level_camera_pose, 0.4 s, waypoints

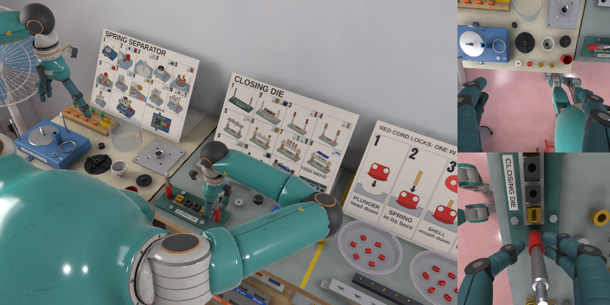R -13 934 710, 1 100 3, 49 -3 87, 24, tips 0 -21 146, 12 20 146, -12 21 147. L -416 666 852, 0 100 0, 87 0 -49, 126, tips 0 75 145, 12 -74 147, -12 -74 147. Base. Camera 1794, 2 70 71, 100 -3 0
R497734427501600503549497587024t500500500i500500500m500500500 L396666463500600500587500451126t500500500i500500500m500500500 B500500500

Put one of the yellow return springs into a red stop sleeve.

R497727427501600503549497587034t500495499i500505500m500505499 L396667463 B500501500
